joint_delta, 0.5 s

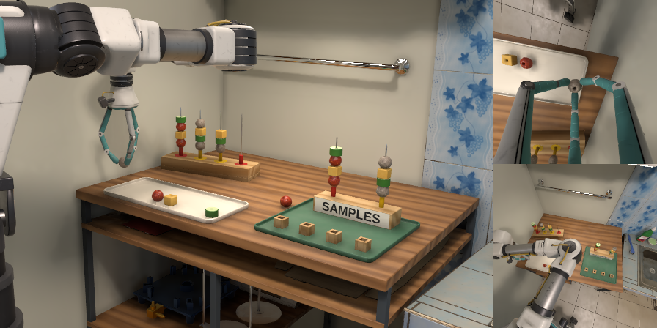R joints 51 86 -55 122 84 -85 34, 437 -469 90, 0 0 -100, 100 1 0, 24, tips 0 -17 199, 16 9 199, -17 10 199. Torso joints 328. Base. Camera -1031 156 501, 79 -56 -26, -57 -82 2

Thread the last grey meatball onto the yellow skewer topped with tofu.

R547527562352564415328485t500505499i493497498m507496498 B500500500
